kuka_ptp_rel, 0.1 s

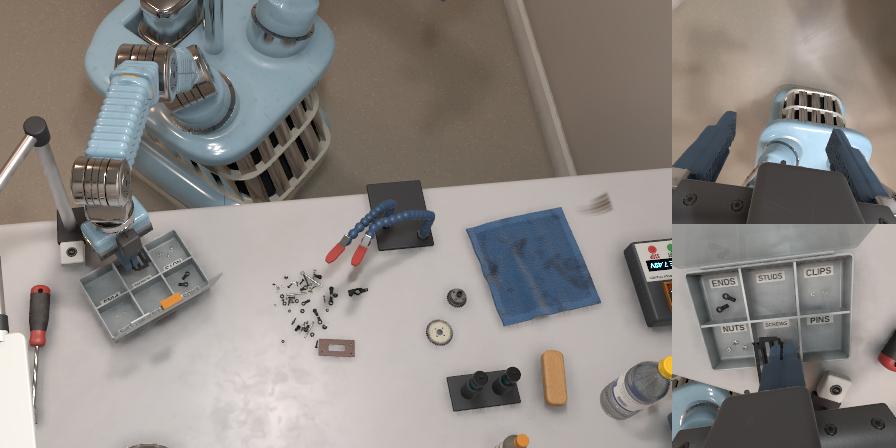R joints 31 13 -27 43 -1 103 -42, 321 -636 80, 12 -3 -99, -26 -97 0, 1. L joints -26 10 -3 67 -19 110 18, 424 202 126, 0 0 -100, 0 -100 0, 94. Torso joints 186. Camera 825 -997 1429, -18 42 -89, 80 59 11

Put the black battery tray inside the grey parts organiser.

R: PTP_REL {A1 0.20, A2 0.74, A3 -0.03, A4 -0.65, A5 -0.01, A6 0.35, A7 -0.08}
R: GRIP(2.7)
L: PTP_REL {A1 -0.01, A2 0.04, A3 0.00, A4 -0.05, A5 0.00, A6 0.02, A7 0.01}
